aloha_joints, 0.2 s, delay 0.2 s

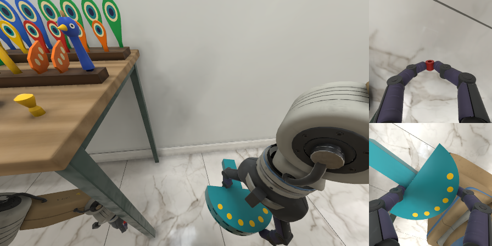R joints 169 20 -102 141 -52 35 14, 295 -146 557, 0 0 -100, -91 -42 0, 80, tips 0 -49 146, 0 48 146. L joints 82 24 -118 68 -40 -14 -22, 407 269 88, 0 0 -100, 92 38 0, 10, tips 0 13 146, 0 -14 146. Torso joints 4. Base. Head -7 41. Camera 233 -10 867, 75 -9 -66, -12 -99 0
[1.435, 0.426, -2.066, 1.186, -0.698, -0.247, -0.390, 0.08, 0.000, 0.013, 0.146, 0.000, -0.014, 0.146, 2.951, 0.347, -1.777, 2.469, -0.910, 0.618, 0.241, 0.64, 0.000, -0.049, 0.146, 0.000, 0.048, 0.146, 0.004, 0.000, 0.000, 0.000, -0.125, 0.715]

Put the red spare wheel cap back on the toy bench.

[1.436, 0.428, -2.066, 1.189, -0.698, -0.249, -0.390, 0.00, 0.000, 0.004, 0.143, 0.000, -0.001, 0.141, 2.955, 0.348, -1.773, 2.471, -0.909, 0.620, 0.246, 0.52, 0.000, -0.013, 0.139, 0.000, -0.008, 0.127, 0.005, -0.029, 0.033, 0.001, -0.127, 0.716]
